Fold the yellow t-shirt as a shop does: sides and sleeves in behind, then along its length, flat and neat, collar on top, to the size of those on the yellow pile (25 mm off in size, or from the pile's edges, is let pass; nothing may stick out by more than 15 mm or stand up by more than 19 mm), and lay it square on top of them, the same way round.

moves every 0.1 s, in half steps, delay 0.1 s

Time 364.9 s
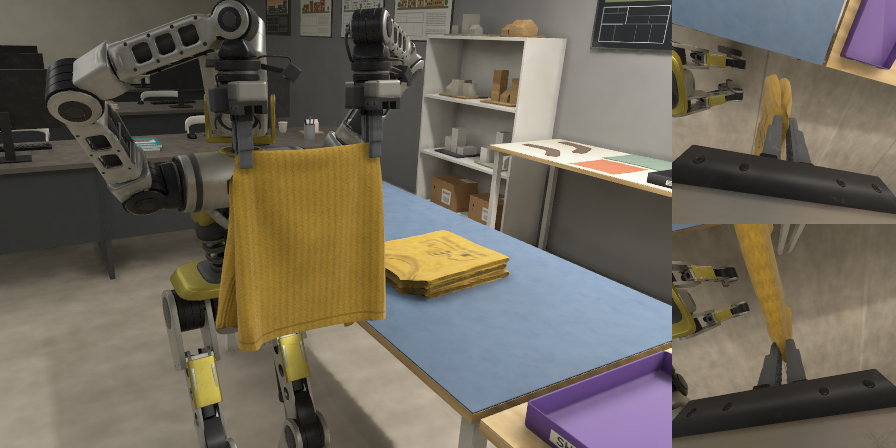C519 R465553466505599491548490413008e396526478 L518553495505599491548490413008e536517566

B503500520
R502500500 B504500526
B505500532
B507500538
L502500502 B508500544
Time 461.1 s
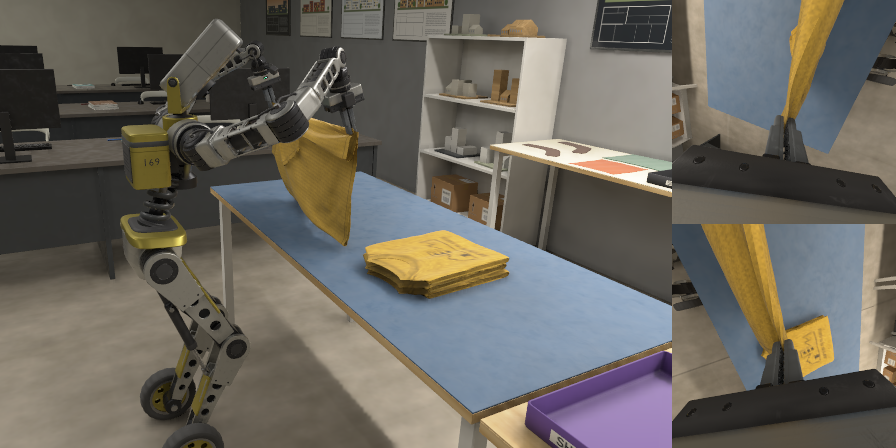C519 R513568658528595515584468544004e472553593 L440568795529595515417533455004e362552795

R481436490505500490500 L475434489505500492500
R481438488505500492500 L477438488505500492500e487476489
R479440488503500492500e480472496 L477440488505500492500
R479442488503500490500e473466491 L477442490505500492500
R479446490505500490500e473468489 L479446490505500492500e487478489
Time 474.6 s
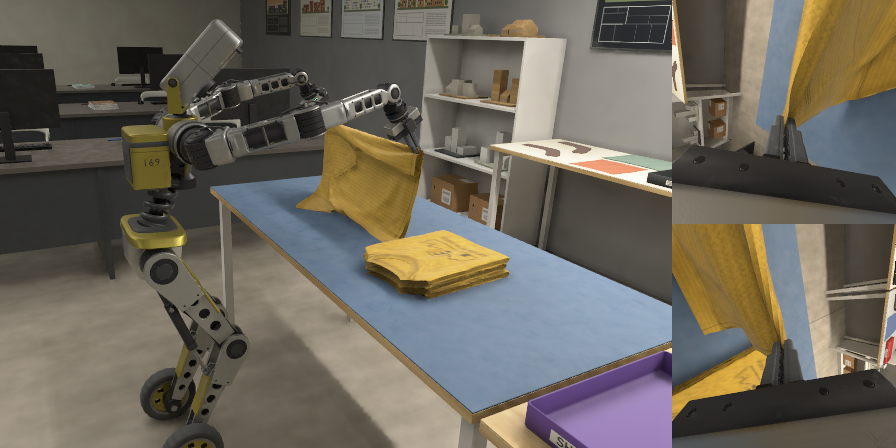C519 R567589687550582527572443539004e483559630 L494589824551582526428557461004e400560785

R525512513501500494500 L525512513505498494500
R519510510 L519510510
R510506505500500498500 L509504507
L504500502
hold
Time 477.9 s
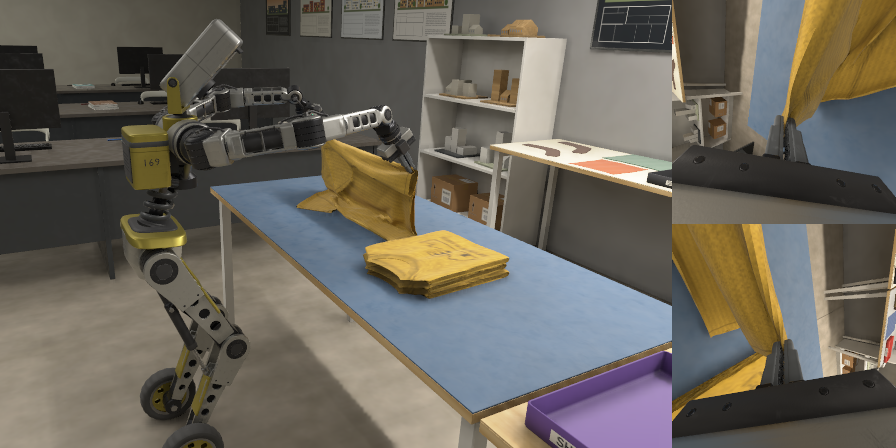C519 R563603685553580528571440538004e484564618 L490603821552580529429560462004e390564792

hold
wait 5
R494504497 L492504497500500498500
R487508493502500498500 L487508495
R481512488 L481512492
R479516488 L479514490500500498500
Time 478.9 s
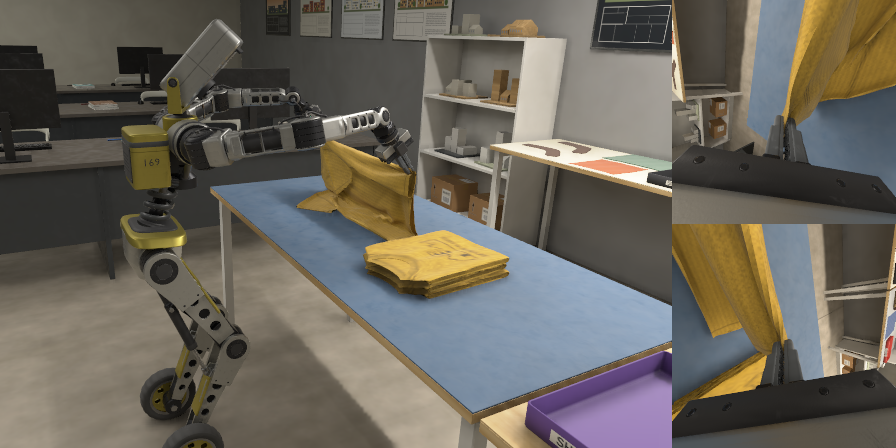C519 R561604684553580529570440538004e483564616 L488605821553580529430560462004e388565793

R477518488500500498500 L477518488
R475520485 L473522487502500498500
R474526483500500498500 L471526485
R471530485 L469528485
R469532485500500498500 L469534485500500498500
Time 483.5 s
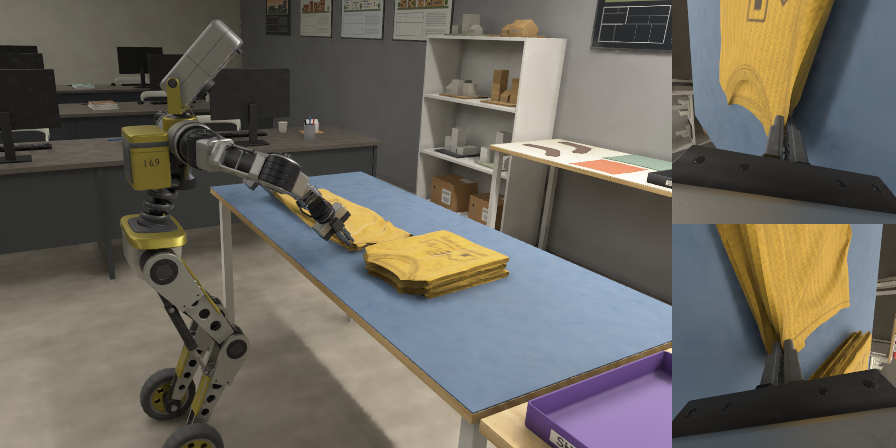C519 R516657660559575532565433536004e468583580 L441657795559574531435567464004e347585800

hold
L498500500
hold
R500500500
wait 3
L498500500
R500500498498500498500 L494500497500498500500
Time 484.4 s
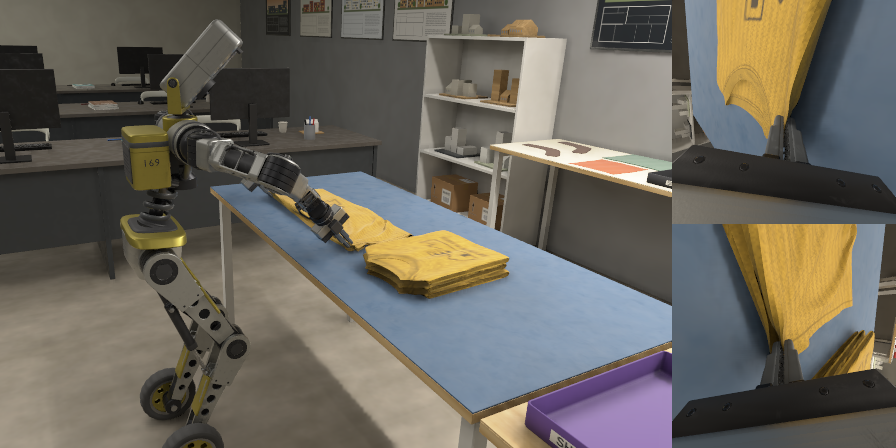C519 R515658659559575532565433536004e468584579 L440658795559574531435567464004e346585799

L490500495
R498500500498498500500 L488500495
L490500495500498500500
L492500497
hold
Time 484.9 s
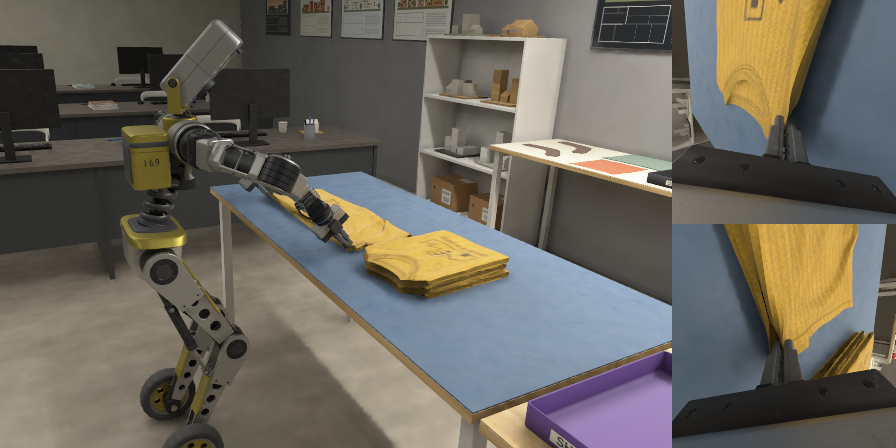C519 R515658659559575531565434538004e468584579 L437658793559575532436567462004e345585799

hold
hold
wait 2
R506496501502498500515 L504496502502500500514
R510490505504498500532 L510490505504498500532e512492503
R511486507 L513486505
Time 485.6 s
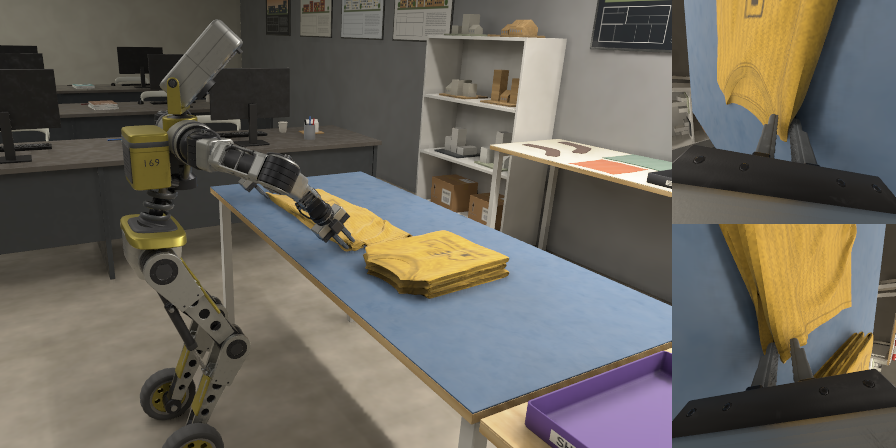C519 R515658659558574533564433538032e468584579 L437658794558574533436567463032e345585799

R510490505500500502508 L512488505500500500508
R504490502 L504490502498500502500
R494492497498500504500 L494492497498500504500
R481496490495500508500 L481494490497500508500
R473498485495500510500 L473496485495500512500
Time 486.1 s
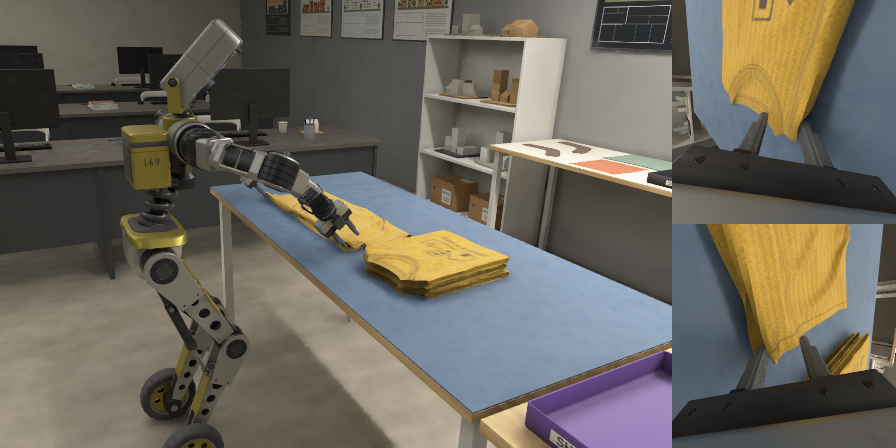C519 R516655660556576532566435538044e468582579 L438655794556576533434565462044e346583799

R468494482493500513500 L470494481493500513500
R468488480490500515503 L468488482490500515503
R475474485490500517500 L473474487490500517500
R485458490490500519507 L483460490490500519503
R496444498488500523500 L496446498488500523500
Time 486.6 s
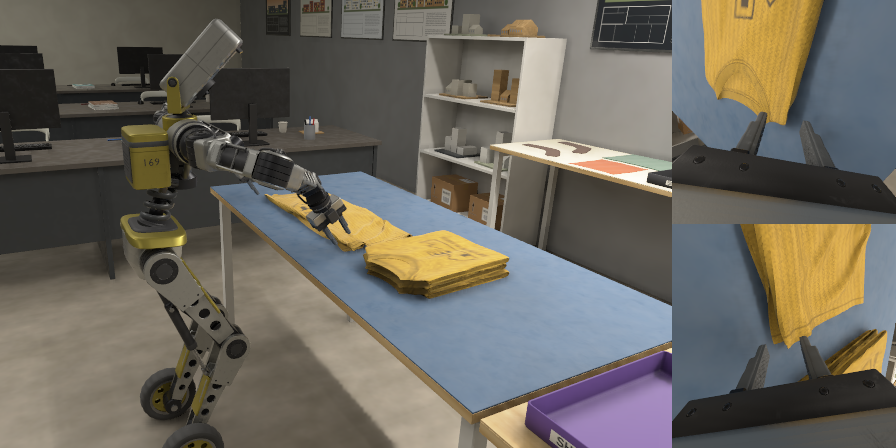C519 R508651655545585526574448543044e464580576 L430651790545585526426552457050e341581798

R504440502488500523500 L506440503488500523500
R504460504492500515500 L506460503493500513500
L502486500497500506500
R500500500498500500500
hold
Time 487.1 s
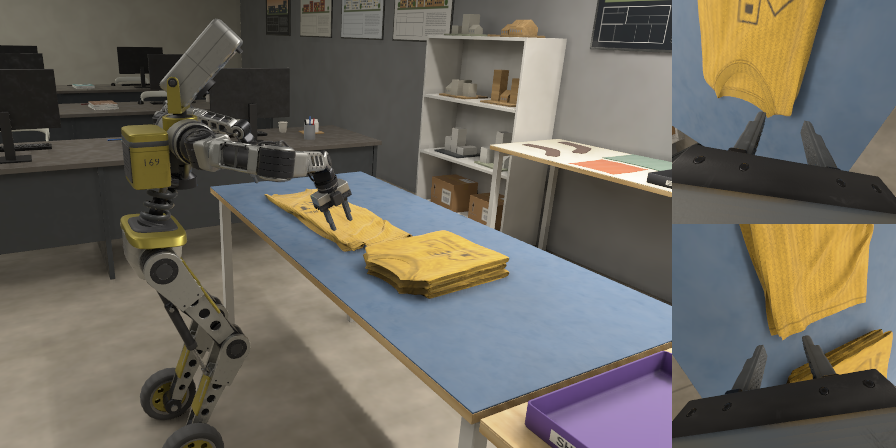C519 R508641655534592520580461546051e466576578 L431641790533592520420539454050e344578799

hold
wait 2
R496500502 L502502498 B502500498
R492500501500498500500 L504502498 B504500495
R490500499 L508500497500502500500 B507500492
R488500501 L509500495 B509500490
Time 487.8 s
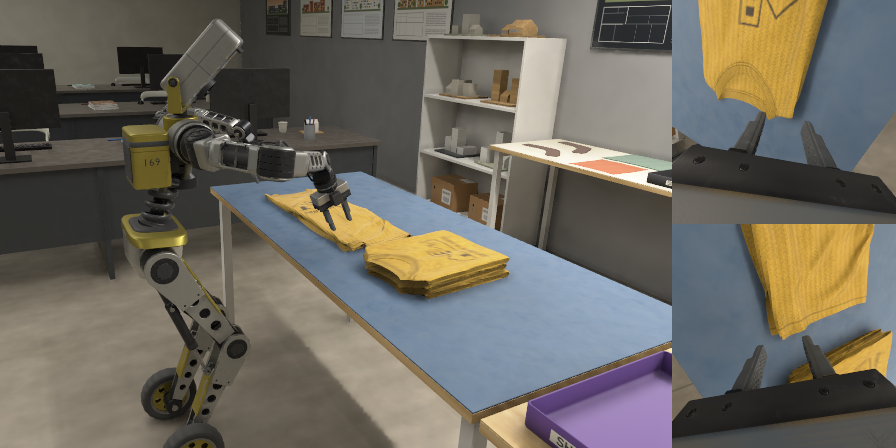C519 R508641655534592519580461546051e466576578 L433641789534592520420539454050e346578800

R484500502500498500500 L509500495500502500500 B511500488
R479500506500496500500 L508500497500502500500 B512500486
R479500508500496500500 L508500497500502500500 B513500485
R477502510500494500500 L506500497500502500500 B514500484
R476502514500494500500 L504500496 B515499483
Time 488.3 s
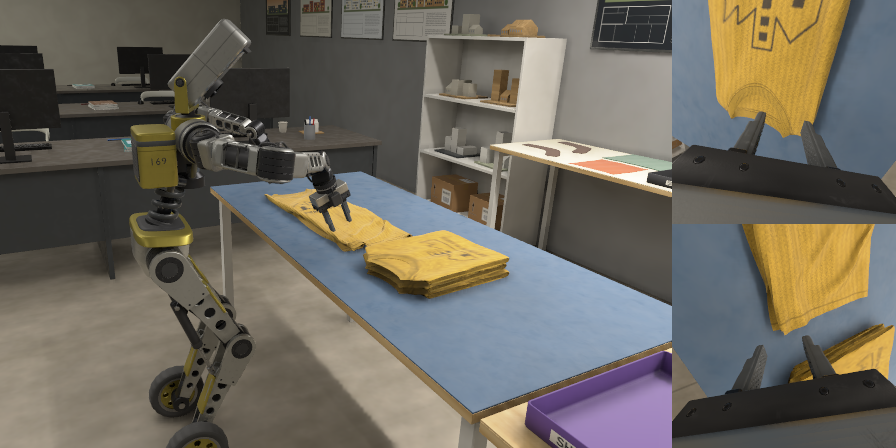C519 R508641653535592519581461544051e466576575 L446641788535592517417539460050e360578804

R476500516500494500500 L504500496500502500500 B515499482
R476500516500494500500 B515500482
R476500518500494500500 B515500482
R478498520500492500500e507492507 L500500502 B515500483
R480500518500492502500e507490507 L500500502e498496502 B514500484
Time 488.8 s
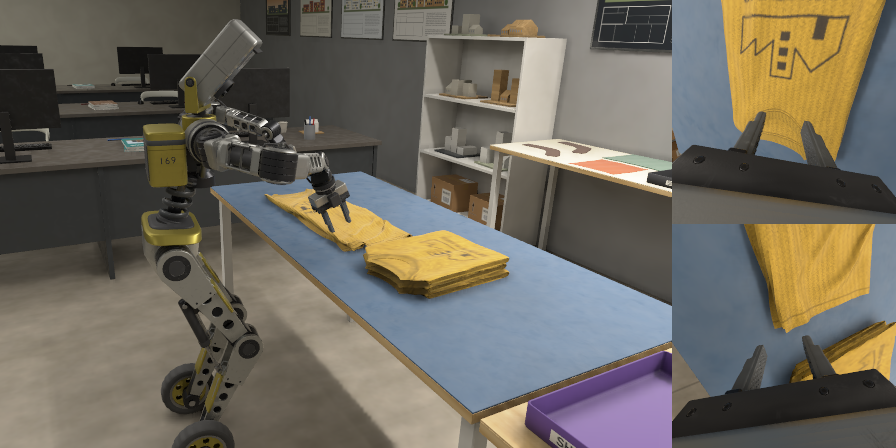C519 R507641652535592518581461544051e468577574 L462641786536592514414539467050e378578808

R482500518500494502500 L498500502e498494500 B513500485
R482500516500494500500 L496500502 B512500487
R486500515500494500500 L496500504500498500500 B510500489
R490500515500496500500 L494500503 B508500491
R492500515500496500500 L492498503500498500500 B505500494
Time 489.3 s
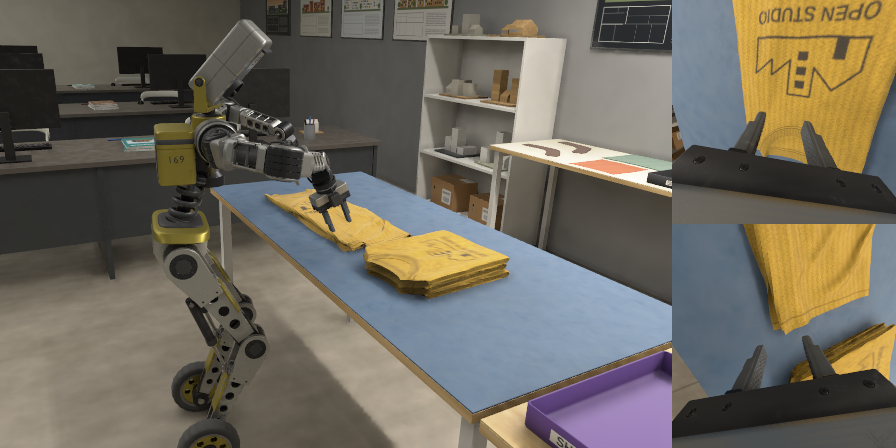C519 R508641653534592518581461544051e471575574 L473641785537592513413539471050e390577811

R497500512500496500500 L491498505 B503500496
R499500510 L493500507500498500500
R501500508500498500500 L493500505
R501500506 L494500503500498500500
R502500504502498500500 L496500504
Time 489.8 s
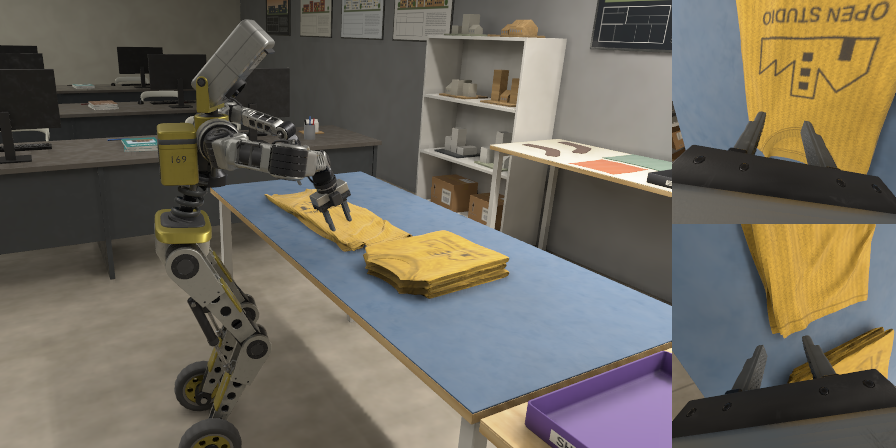C519 R508641655534592519580461546051e474574576 L474641786536592513413539471050e391577812

hold
R500500500500500500500
hold
hold
hold
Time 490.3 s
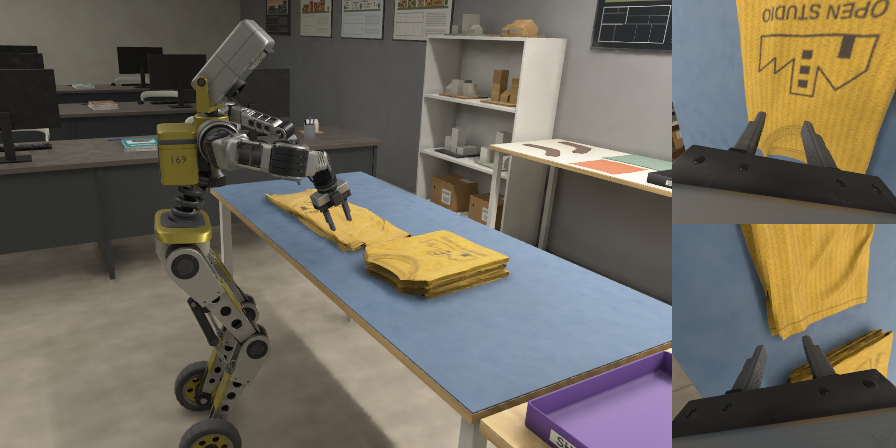C519 R508641655534592520580461546051e474575576 L474641786537592513413539470050e391577812

R497498506500504500500 L504498496500496500500
R497498514502508502500 L507496495498492502500
R496496520502510502500 L509496493498490502500
R494496521502510502500 L511496489498488502500
R493496523502512504500 L513496489496484502500
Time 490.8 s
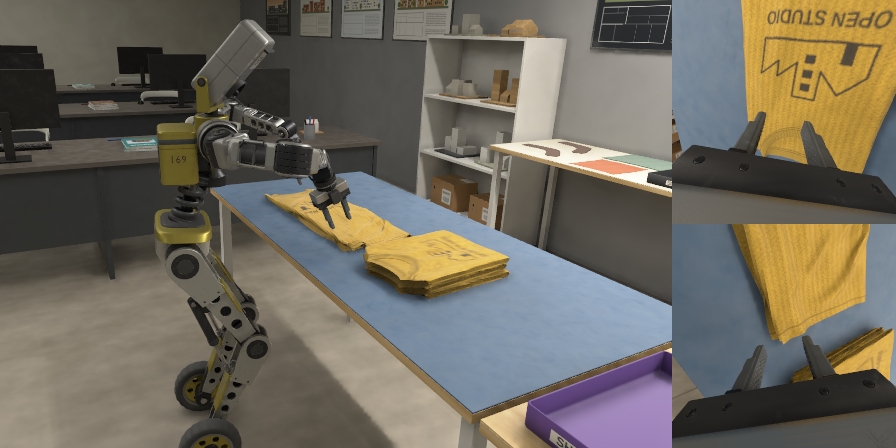C519 R507640659534592518583461541051e477574578 L475640785535593514414538464050e393577812

R493494525502514504500 L515494488496482504500
R493494529504516504500 L518494486496482504500
R490494533504516504500 L518494486496482504500
R490494537504518504500 L518494484496480504500
R490494539504520504500 L520494482496476504500
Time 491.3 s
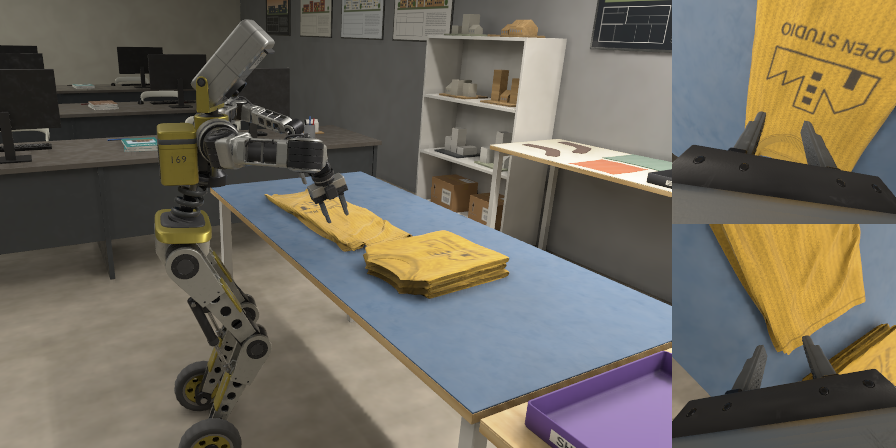C519 R505639667533593516589464528051e483572586 L480639781529594516421533449050e402575811

R490494541503520506500 L522494480496474504500
R489494543503522506514e529486553 L524494480494474503515
R487494545503524506500 L524496480493474505500
R487494547503524506500 L524496478493472505500
R487496549503524506500 L527496477493470505500
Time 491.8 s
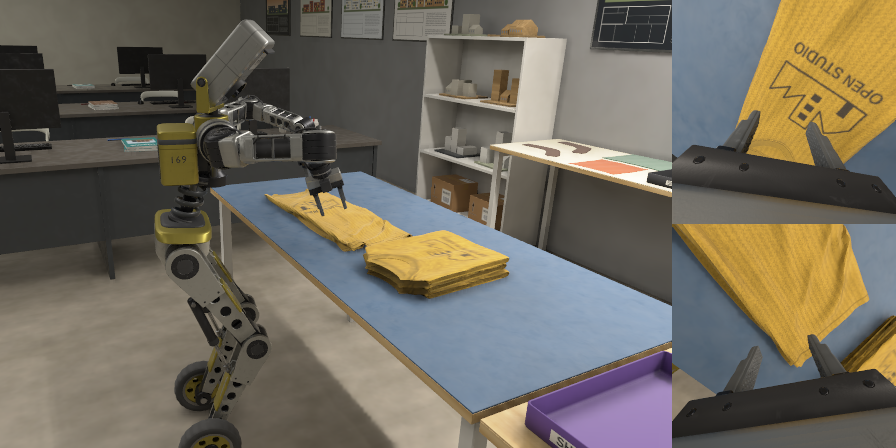C519 R502637678530595512595469507065e491570600 L486637776521596517435527429065e414574808

R485498551505526507500 L527496475494470503500e547488479
R484498553505526507500 L527498475493468505500
R486498553505528507500 L527498475493466505500
R486500553505528507500 L529500475493466505500
R484502555505528509500 L529502475493468505500
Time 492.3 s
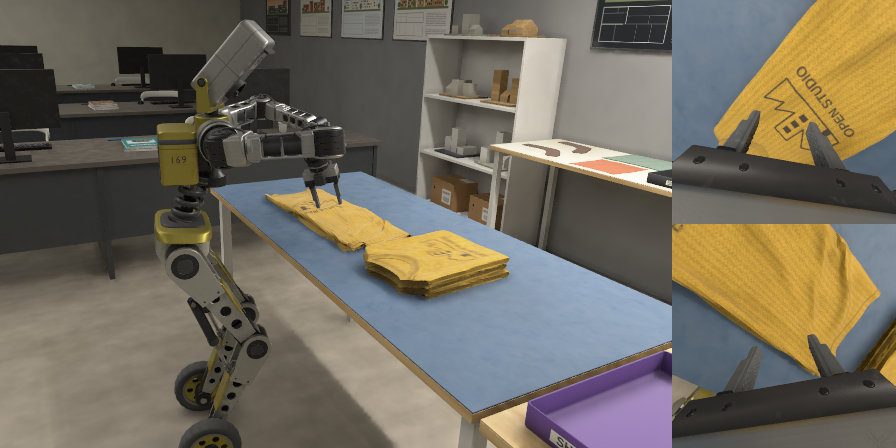C519 R498636693527596509595475481065e497570616 L494636769512598516459520411065e427572802

R486502553505528509500 L527504475491466505500
R486504553505530507500 L527504475491466505500
R485506551505530507500 L527506475493466505500
R485508549505530509500 L527508475493466505500
R487510547505528509500 L525510476493466505500
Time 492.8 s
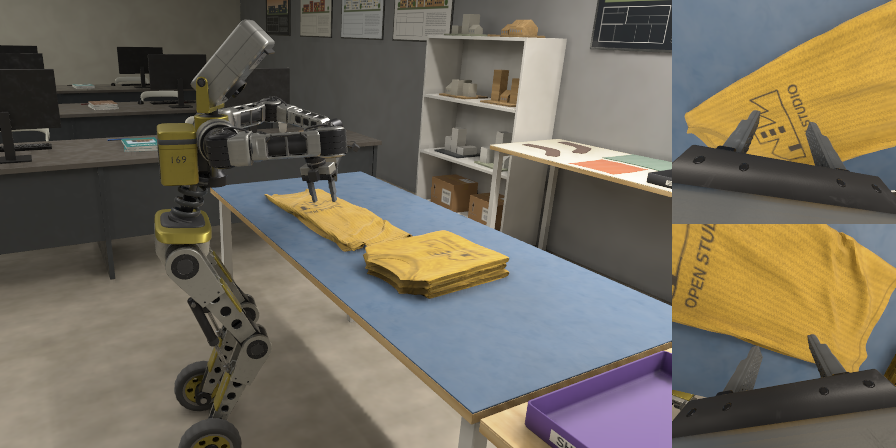C519 R494637707521597507587484454065e498573633 L501638762501599511489511401065e438573794

R487512547505528507500e495506552 L524510478491464505500
R487512545505530507500 L522514478491464505500
R490514541505530507500 L522514478493466505500
R490516537505528507500 L520514480494468503500
R490518535505526507500 L518518482494468503500
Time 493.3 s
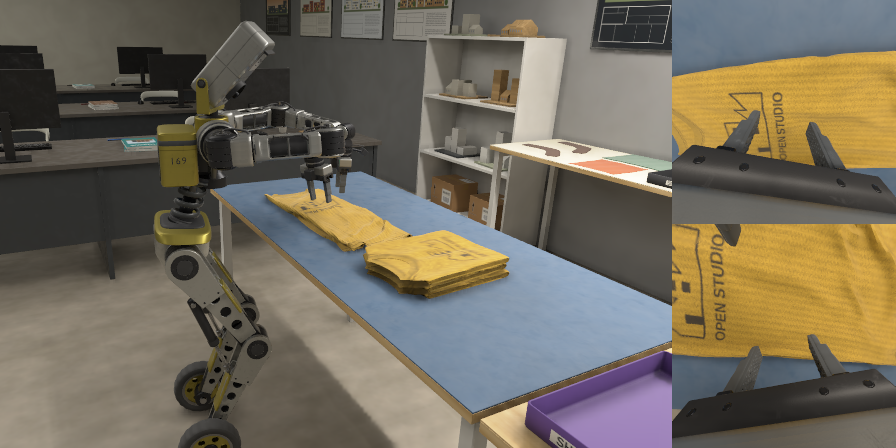C519 R490641719516599506572492431065e497576645 L508641756494600503522505402065e446577787

R488520533503526506500 L516520484493468505500
R491520529503526506500 L516520484493470505500
R493522525505524507500 L514522485494472503500
R494522521505518507500 L513522489496478504500
R494522519502510502500 L511524491498488502500
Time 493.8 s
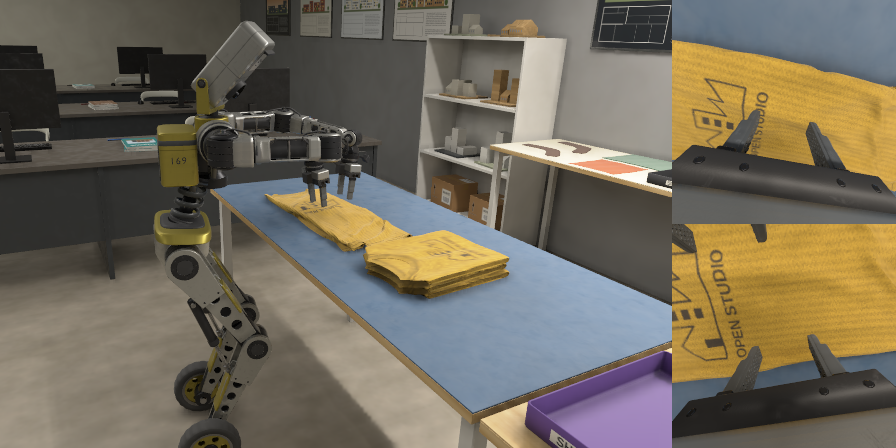C519 R488647727511599506554499416065e495581653 L512647752490599495548501412065e451581782

R496524518500504500500 L509524491
R497524514 L507524495
R497524510 L506522497500500500500
R499522508 L506522497
R499520508 L504522496
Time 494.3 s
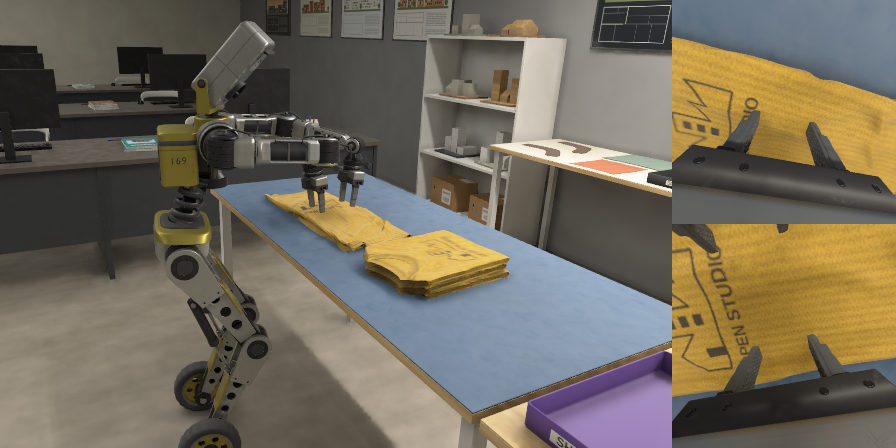C519 R487653731511599506551500414065e494585658 L514653750489599494551500414065e453585778

R497520506 L502522496
R498520504 L502520498
R500518502 L502518498
R500516502 L502516498
R500514502 L500514500
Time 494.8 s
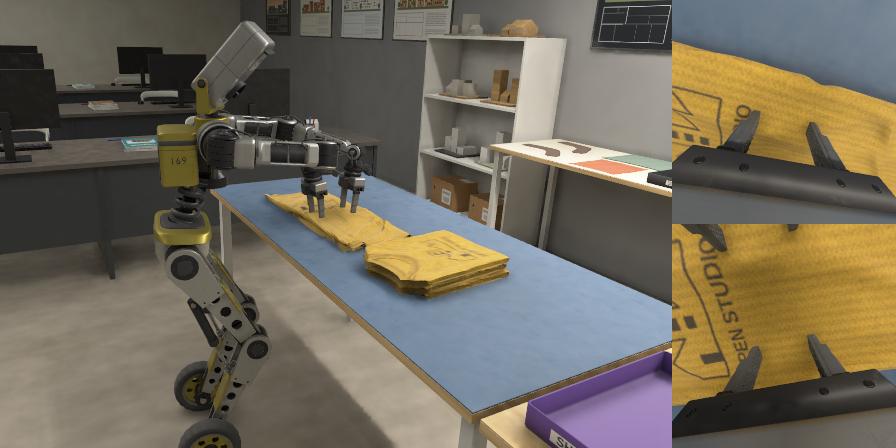C519 R487658732511599506551500414065e493588659 L515659749489599494551500414065e454588776

R500514500 L500512500e498498498
R500514500 L500512500
R500512500 L500512500
R500508500 L500510500
hold
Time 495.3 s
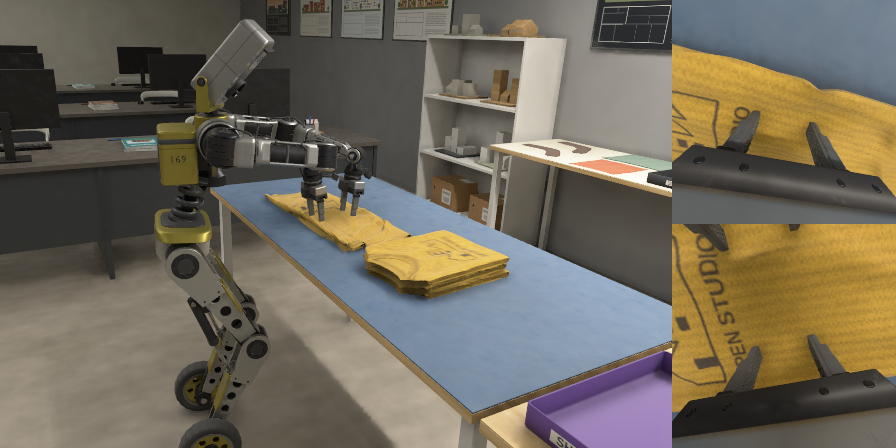C519 R487661732511599506551500414065e492589660 L515661749490599494551500414065e454589775

hold
R500506500500500500492 L500506500500500500492
hold
hold
hold
R500506498500500500495 L500506502498500500494
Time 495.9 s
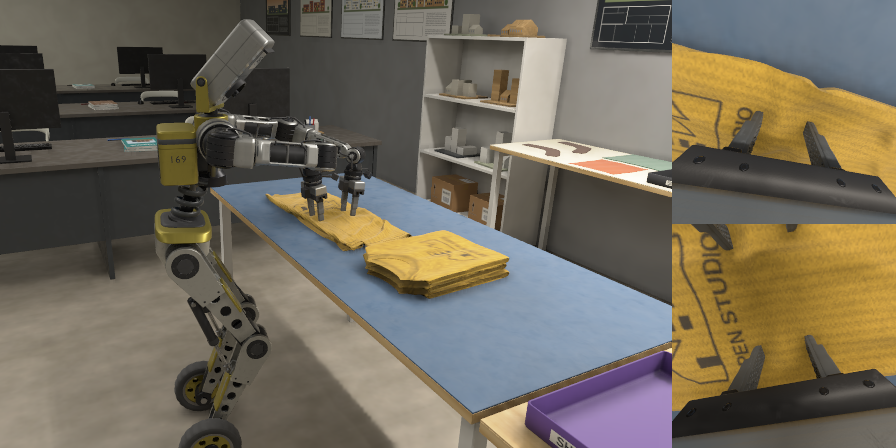C519 R486661732511599507551500414057e492589660 L515661749490599494551500414057e455589775

hold
hold
R500506498498500502493 L500506500500500502494
hold
R500506500
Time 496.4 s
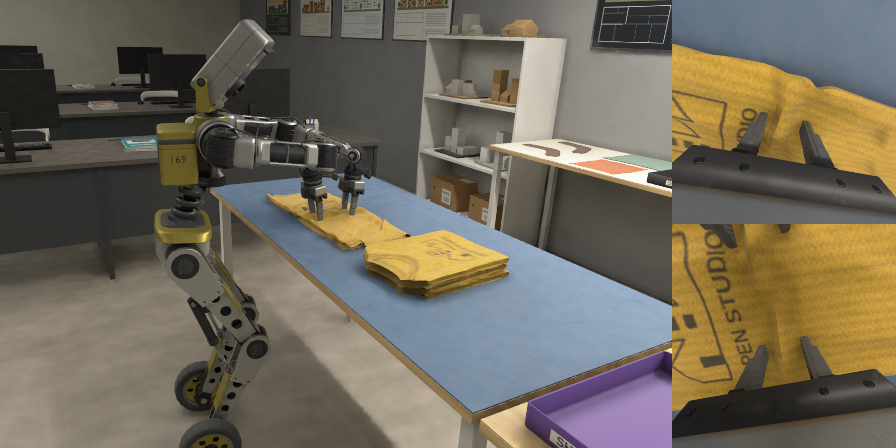C519 R487661732511599506551500414046e492589660 L515661749490599494551500414046e455589775

R500506500500500500500 L498506500
R500506500500500500494 L498506500500500500493
hold
hold
hold
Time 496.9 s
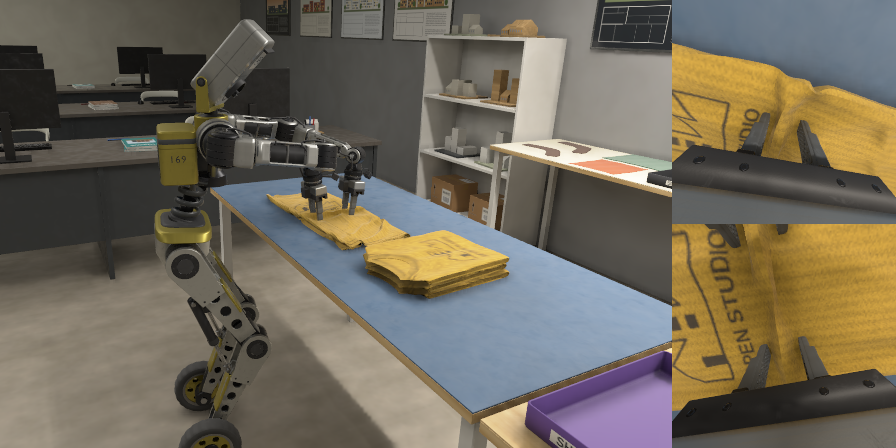C519 R487661732511599506551500414040e492589660 L515661749490599494551500414039e455589775

R500506498500500500493 L500506502498500500494
hold
hold
hold
R500506500500500500494 L500506500500500502494
hold
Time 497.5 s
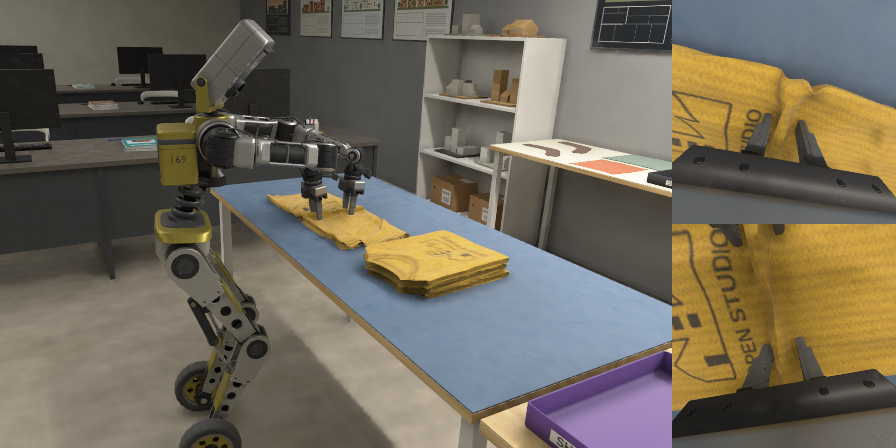C519 R487661732511599507551500414034e492589660 L515661749490599494551500414034e454589775

L498506500500500500500
hold
R500506498500500502493 L500506500500500500493
hold
hold
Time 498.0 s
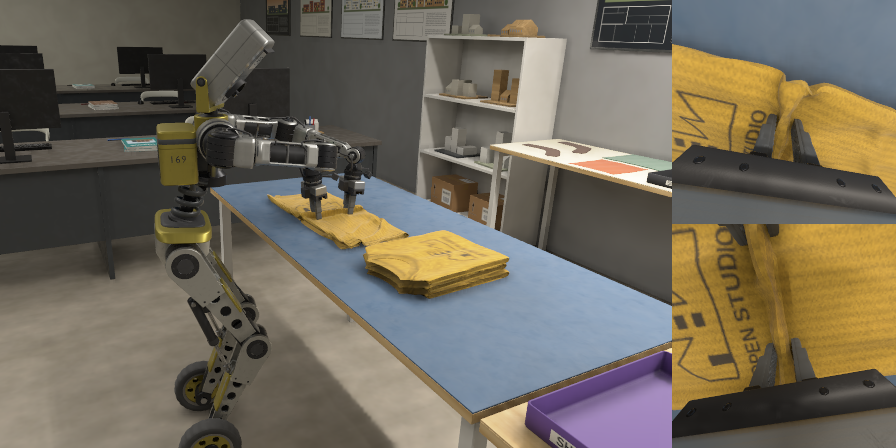C519 R487661732511599507551500414022e492589660 L515661749490599494551500414022e454589775

R500506500498500500500
R500506500498500500494 L498506502500500502493
hold
hold
hold
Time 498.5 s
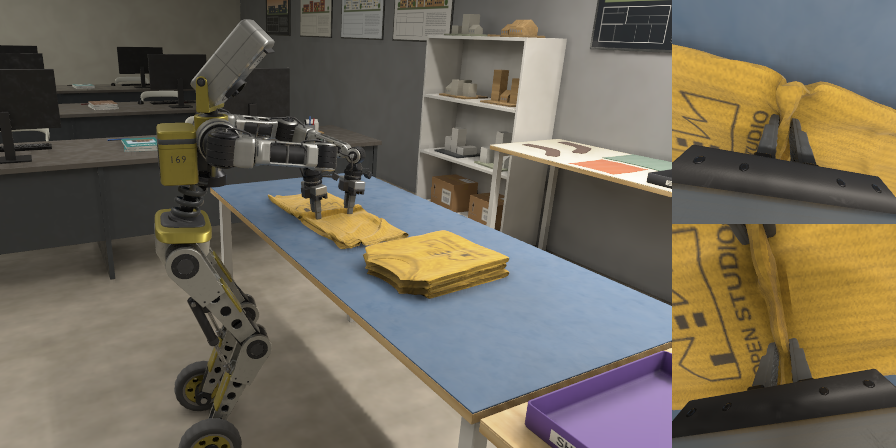C519 R487661732511599506551500414017e492589660 L515661749490599494551500414016e455589775

R500506498500500500492 L500506500500500500492
R500506498500500500492 L500506500500500500492
R500506500500500500495 L500508500500500500495
R498506500500500500495 L500508500498500500495
hold
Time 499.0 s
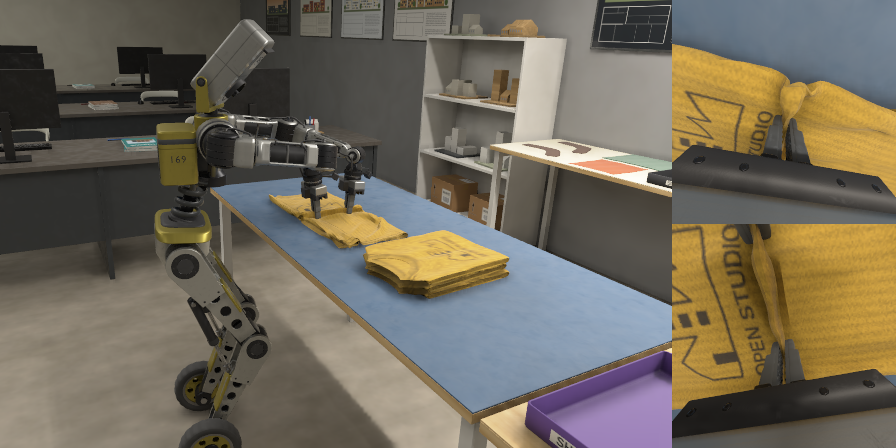C519 R487661732511599506551500414006e492589660 L515661749490599494551500414007e454589775

hold
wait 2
R495502506500500502500 L495502506502500502500
R493496511502500502500 L493496511
R490490515504498502500 L490492517504500502500
R488486517504500502500 L488486519504500502500
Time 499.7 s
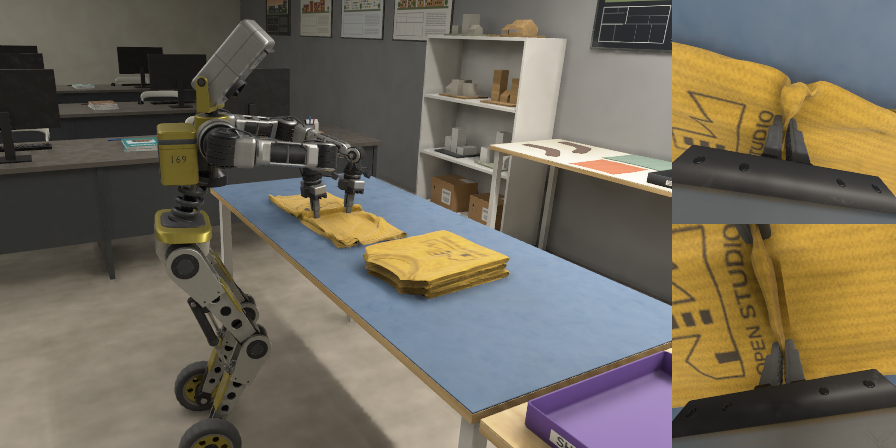C519 R486661734510599507551501414006e492589661 L514661751489599495551501414007e454589776

R488484521504500502500 L488482521504500502500
R488482523504500502500 L488482523504500502500
R485480527506500505500 L485482525506500503500
R483480528506500505500 L483480528506500503500
R483480530506500503500 L482480532506500505500
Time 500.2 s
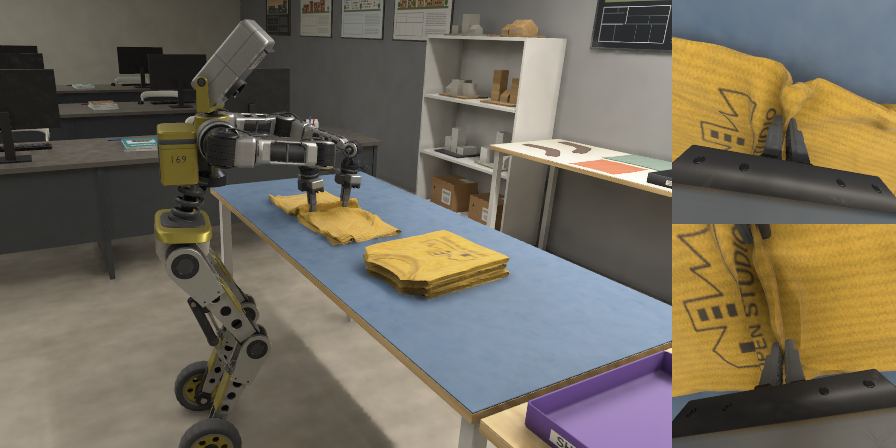C519 R482656740507599511551506414006e491588663 L510656757487599499551506414007e452585780

R480478532508500503500 L480480534508500505500
R480478534508500505500 L480478534508500505500
R478476536508500505500 L480474534508500505500
R478472536508500505500 L478472536508500505500
R478468536508500505500 L478468536508500505500
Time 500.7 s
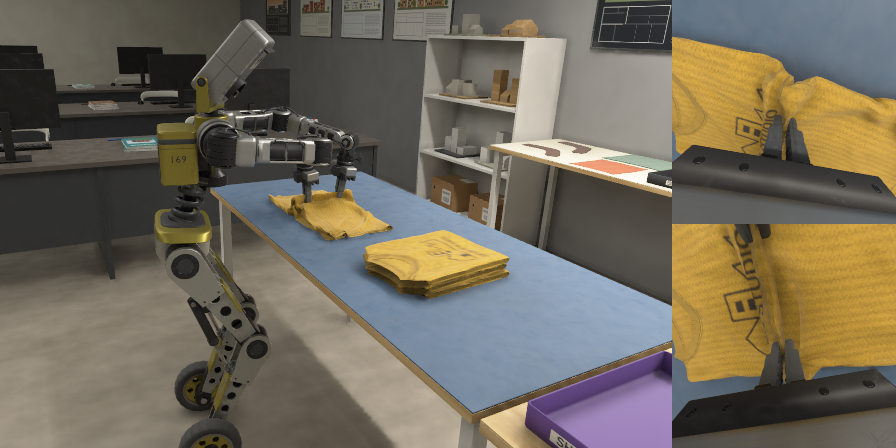C519 R476649749504598518550513415006e488587669 L505649766483598505551513415007e448581785

R478464536508498503500 L478464536508500505500
R480460536508498503500 L480458534508500505500
R483454530506500503500 L483454528506500505500
R486450523504500502500 L486450523504500504500
R490444517504500502500 L488446519504500502500
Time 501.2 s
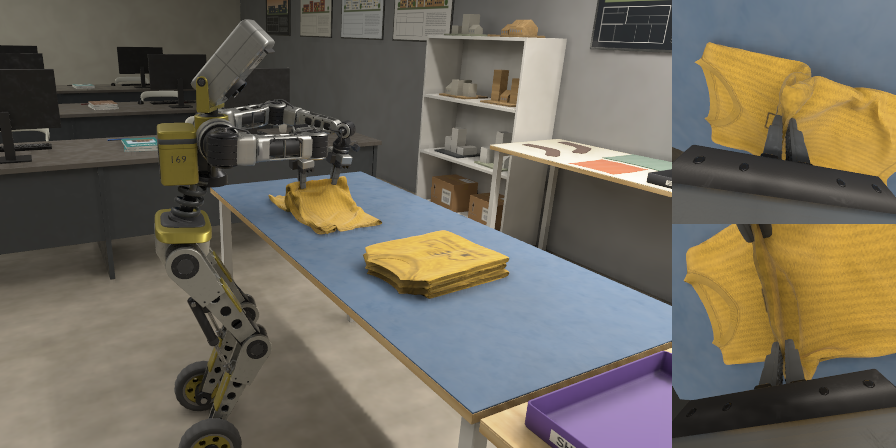C519 R471638758501597523550520416006e485583674 L499638775479597511550520416007e443575790

R492440515 L492440515
R493438509502500502500 L495436512502500502500
R493440507 L495440508502500502500
R498462504 L498464502
L500488502
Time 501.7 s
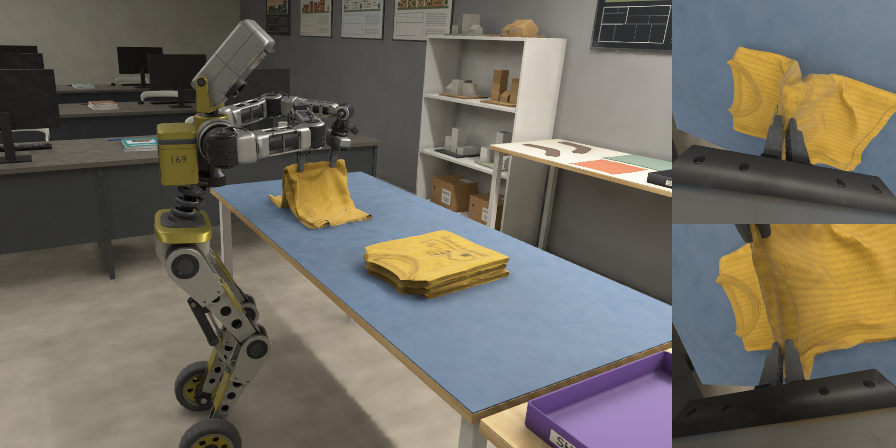C519 R469622761499597525550522416006e483576677 L498622778478597513550522416007e441568792

hold
L500500500
hold
R500500500
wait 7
R500472500 L500474500
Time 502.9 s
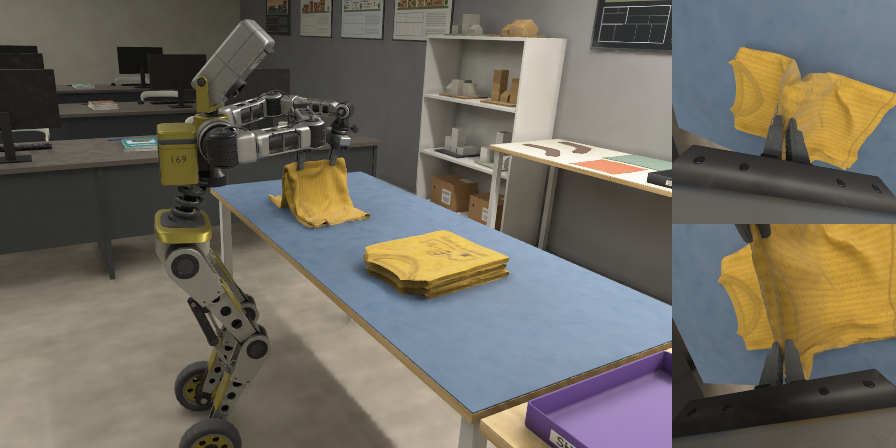C519 R469622761499597525550522416006e483575677 L497622778478597513550522416007e440567792

R500446500 L500446500
R500434498 L500432498500500498500e497460492
R500436498498500498500 L500436498e495450487
R502436498 L502438498498500500500e496444481
R500438498498500500500 L502438496e494452481
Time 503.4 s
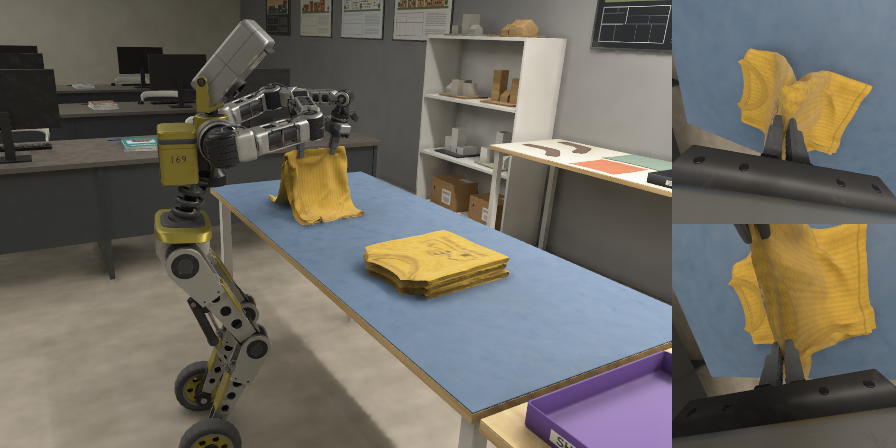C519 R469609761500597525550521416006e482568677 L498609778479597513550522416007e440560790

R500440496498500500500 L502440496498500500500e496458481
R502442498498500498500 L500442496498500500500e496462481
R502446496498500498500 L502444496498500498500e496464481
R503448494498500500500 L502446496498500498500e498466480
R505450492496500500500 L505450492e502476478
